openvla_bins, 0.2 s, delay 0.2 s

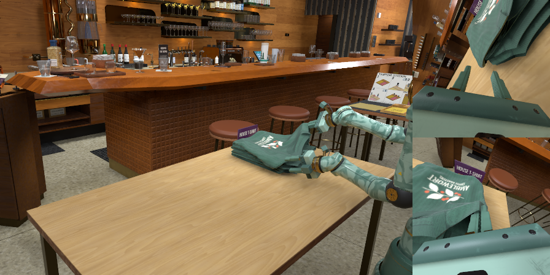R 505 -58 1659, -64 19 75, 45 -69 57, 2. L 361 117 1420, -67 7 74, 42 85 30, 46. Base. Camera 597, 3 -95 -30

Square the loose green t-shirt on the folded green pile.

122 119 125 115 133 141 0 128 128 128 128 128 128 108 128 128 128
